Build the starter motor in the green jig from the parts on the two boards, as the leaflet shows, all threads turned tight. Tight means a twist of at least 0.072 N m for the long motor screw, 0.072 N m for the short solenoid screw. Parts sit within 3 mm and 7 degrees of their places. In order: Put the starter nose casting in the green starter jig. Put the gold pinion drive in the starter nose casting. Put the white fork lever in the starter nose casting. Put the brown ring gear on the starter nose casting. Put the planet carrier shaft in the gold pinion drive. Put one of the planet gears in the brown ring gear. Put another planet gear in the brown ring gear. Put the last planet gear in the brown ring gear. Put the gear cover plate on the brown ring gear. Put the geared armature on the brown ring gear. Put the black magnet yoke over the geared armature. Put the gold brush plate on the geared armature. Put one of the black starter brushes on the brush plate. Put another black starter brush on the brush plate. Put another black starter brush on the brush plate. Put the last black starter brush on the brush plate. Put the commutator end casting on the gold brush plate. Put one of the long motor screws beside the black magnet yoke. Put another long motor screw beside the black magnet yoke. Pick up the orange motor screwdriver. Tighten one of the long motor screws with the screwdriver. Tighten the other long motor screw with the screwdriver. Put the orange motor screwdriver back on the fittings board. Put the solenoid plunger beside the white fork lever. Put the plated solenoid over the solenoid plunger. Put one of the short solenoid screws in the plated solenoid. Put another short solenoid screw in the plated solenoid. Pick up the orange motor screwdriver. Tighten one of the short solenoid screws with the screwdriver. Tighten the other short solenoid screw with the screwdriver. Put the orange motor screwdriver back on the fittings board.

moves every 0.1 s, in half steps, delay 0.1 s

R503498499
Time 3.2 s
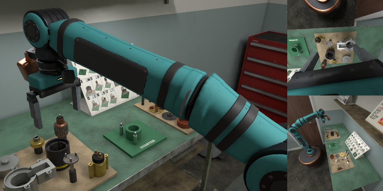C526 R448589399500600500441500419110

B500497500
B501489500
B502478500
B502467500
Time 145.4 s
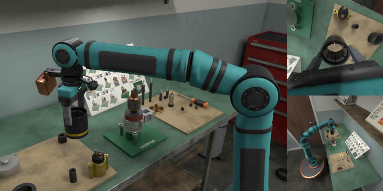C526 R448616448500600499474500404081

R584418558500508500500
R583418557500510500500
R583420557500512500500
R583418557502512501500
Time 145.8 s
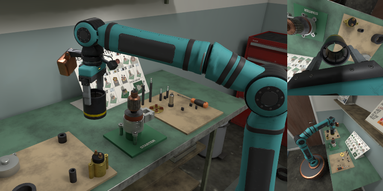C526 R463602458500600499468499405081

R584420558503512499500
R584420558501512498500
R583422557500514500500
R581430556500516500500
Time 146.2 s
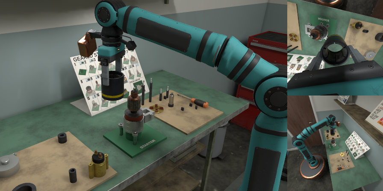C526 R478589469500600500461500408081

R580444553502516501500
R567476544500514500500
R551506533500512500500
R529526518501510498500
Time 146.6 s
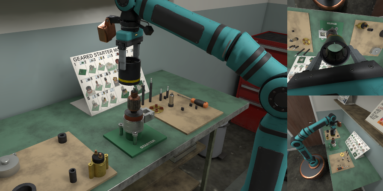C526 R492579479499600499452499412081

R513526509
R504514500
hold
hold
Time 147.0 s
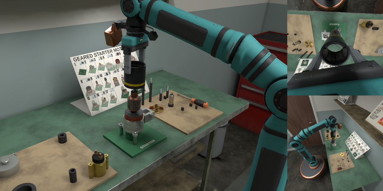C526 R496585482500600500448500415081

hold
hold
hold
R501492498
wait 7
R502502497
R503512495500502500500
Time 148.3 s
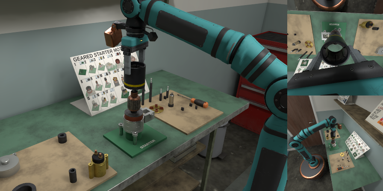C526 R496585481500600500448500415081

R503528495
R502540497
R501548498
R501550498
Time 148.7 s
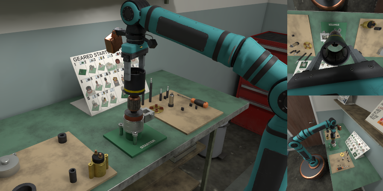C526 R496592481500600500447500415081

R501550498
R504550497
R503550499
R503550499
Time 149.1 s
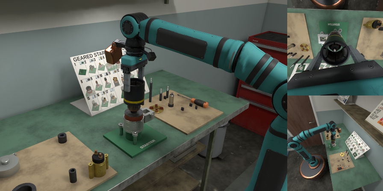C526 R495603481500600500447500415081

R501546498
R501538498
R502526497
R503518499
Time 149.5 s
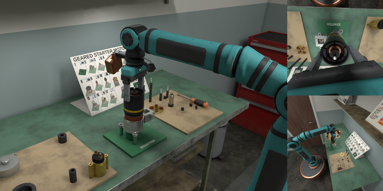C526 R495613481500600500447500415081

R503512499
R501510498
hold
R501494498
